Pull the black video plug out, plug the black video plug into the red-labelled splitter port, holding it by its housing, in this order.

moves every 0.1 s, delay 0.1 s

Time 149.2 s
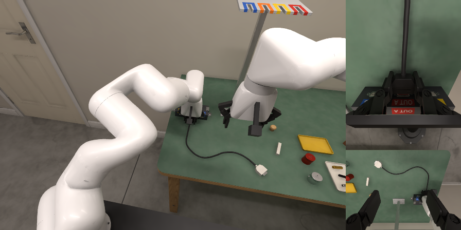C546 R556607338500600500402500518089e606552244 L524673404500600500402500518039e476577315

L501501506
L500501506
L500500506
hold
hold
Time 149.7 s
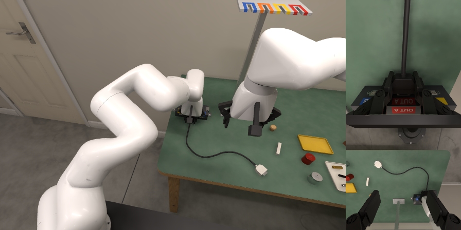C546 R556607338500600500402500518089e606552245 L525673405500600499402500519039e477579316

L499501502
L499502500
hold
L499502501
L499502503
L500502506
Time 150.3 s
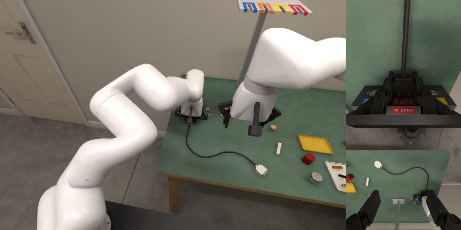C546 R556607338500600500402500518089e606552245 L525673405500600500402500519039e476578316

hold
hold
L499502502
L498503500
hold
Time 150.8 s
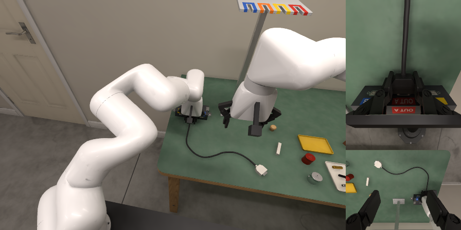C546 R556607338500600500402500518089e606552244 L525673405500600500402500519039e476578316

L499503501
L499503503
L499503506
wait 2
L499501502
L499499498
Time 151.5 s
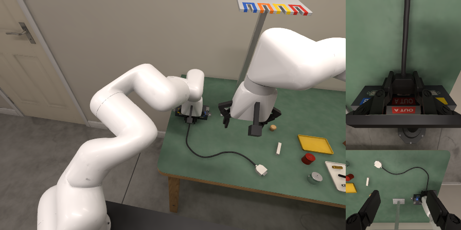C546 R556607338500600500402500518089e606552245 L525673405500600499402500519039e476578316

L499499495
L499499493
L500499495
hold
hold
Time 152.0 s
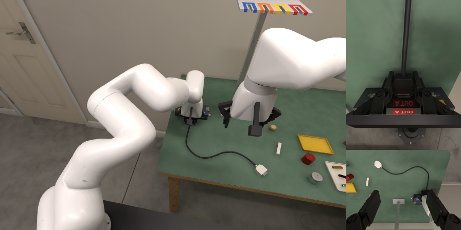C546 R556607338500600500402500518089e606552244 L525673402500600500402500519039e476577314

hold
L501500500500500500510
L500500500500500500508
L500500500
hold
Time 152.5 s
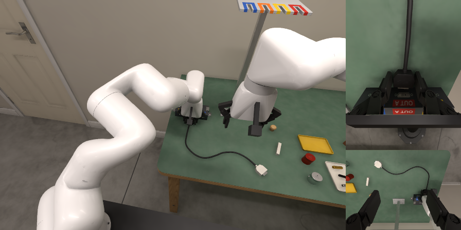C546 R556607338500600500402500518089e606552244 L525673403500600500402500518047e476577314

hold
hold
L500500500500500500460
L500500500500500500460
L500500500500500500460
hold
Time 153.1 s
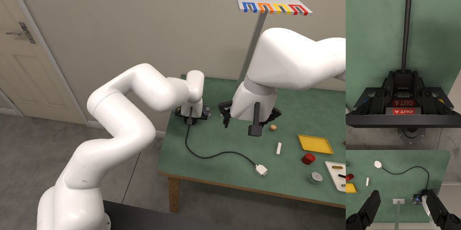C546 R556607338500600500402500518089e606552244 L524673403500600500402500518039e476576314

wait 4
L500495499502500499500
L500492499504500499500
L500492502504500499500
L500498504
L500500504
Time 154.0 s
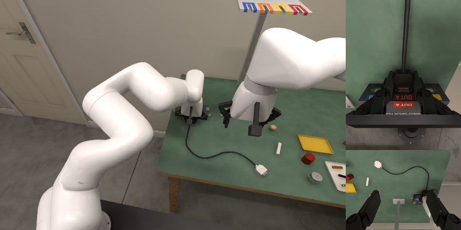C546 R556607338500600500402500518089e606552244 L525670403501600504402500519039e475574312

hold
hold
hold
L500499502e503502498
L500499504
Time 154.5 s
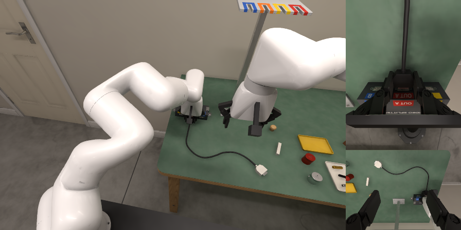C546 R556607338500600500402500518089e606552244 L525670404501600504402500518039e475575313

L501499506
L501500506
L501499504
L500499504
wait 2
L501498507
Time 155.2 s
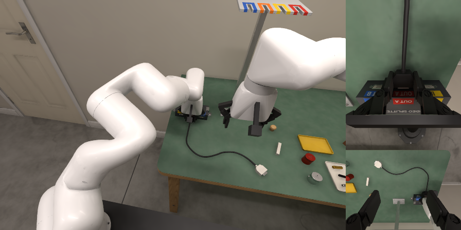C546 R556607338500600500402500518089e606552244 L525670405501600504402500519039e476576314

L502498510
L502498512
L502498513
L502498513
hold
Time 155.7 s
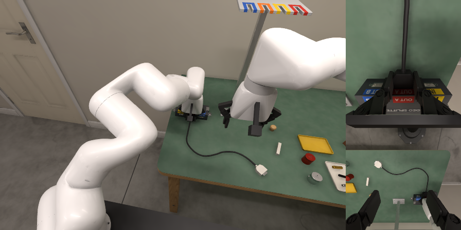C546 R556607338500600500402500518089e606552245 L525670407500600502402500518039e476578315

hold
L501498505
L500499502
L500499499
L499499498
L499498497501500500500
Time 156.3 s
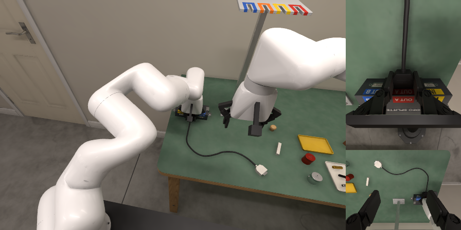C546 R556607338500600500402500518089e606552244 L525670407501600504402500518039e476577315

hold
hold
L500499499499500500520
L500500500
L500499500500500500500
